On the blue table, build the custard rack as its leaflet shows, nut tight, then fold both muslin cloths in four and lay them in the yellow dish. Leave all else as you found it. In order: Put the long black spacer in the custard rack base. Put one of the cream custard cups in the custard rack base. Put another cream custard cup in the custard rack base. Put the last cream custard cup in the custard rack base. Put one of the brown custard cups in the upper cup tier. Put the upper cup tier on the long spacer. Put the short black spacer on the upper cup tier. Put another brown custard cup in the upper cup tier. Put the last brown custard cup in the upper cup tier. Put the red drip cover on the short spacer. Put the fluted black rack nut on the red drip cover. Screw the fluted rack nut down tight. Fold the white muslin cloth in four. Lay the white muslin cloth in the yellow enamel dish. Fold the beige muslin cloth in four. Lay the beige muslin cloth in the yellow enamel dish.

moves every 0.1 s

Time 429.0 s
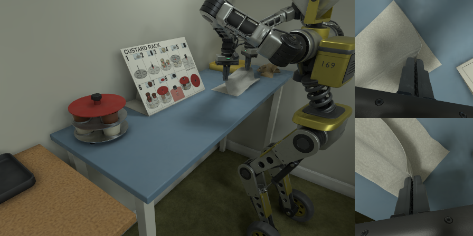C528 R604604593500600500481500598002e670523604 L563604547500600500400500498002e534515491

R492512505500509500500 L491512506501491500500
R494510505500508500500 L493510506500492500500
R496507504501506500500 L494507504499494500500
R497505503501504500500 L496505503500496500500
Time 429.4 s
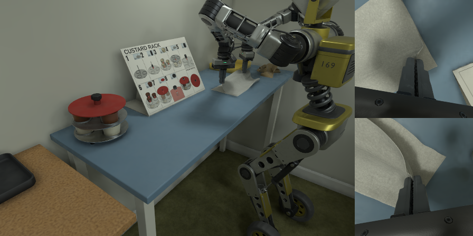C528 R601609595500600500493500600002e667525605 L559609550500600500401500486002e533518493

R498502501500502500500
L500501500500499500500
hold
hold
R500503501 L499502501
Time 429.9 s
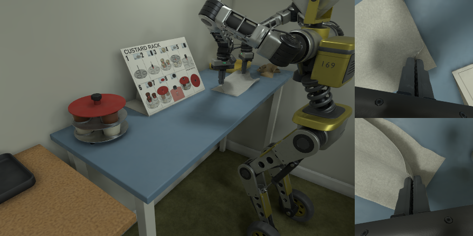C528 R601609596500600500494500600002e666525605 L559610550500600500401500484002e533519493

R499505501 L498504501
R498507502 L497507502
R497509502e494501499 L496509502
R498510502 L496509503e497511503
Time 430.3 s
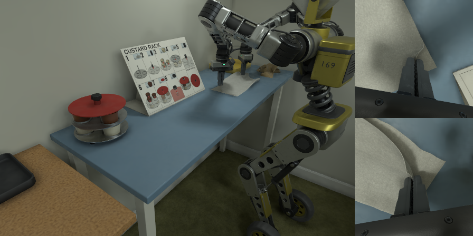C528 R600613596500600500494500600002e664526605 L558613551500600500401500484002e533521494

R498509502 L496509503e495513501
R498508502 L497508502e496512501
R498507502 L497507501e497510501
R498505501 L497505501e498507501
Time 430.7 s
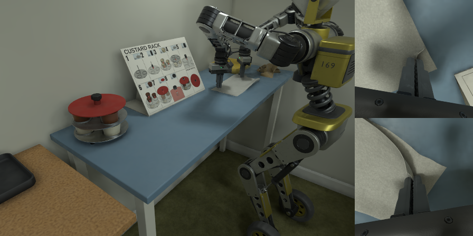C528 R599616597500600500494500600002e663528605 L557616552500600500401500484002e531526495

R499504501 L498503501e499504501
hold
L500501500
R500500500
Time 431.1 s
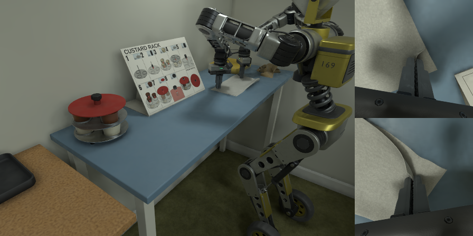C528 R599617597500600500494500600002e662529605 L556617552500600500401500484002e531527495

hold
hold
R500500500500501500515 L500500500500500501513
hold
R500500500500500500500
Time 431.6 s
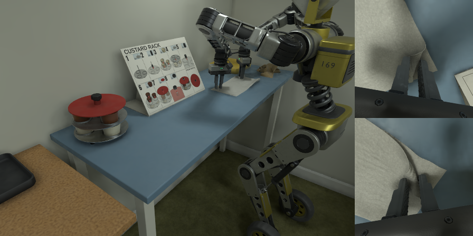C528 R599617597500600500495500600017e662529605 L556617552499600500401500484015e531527495

hold
hold
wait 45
R500500500500500500516 L500500500500500500514
hold
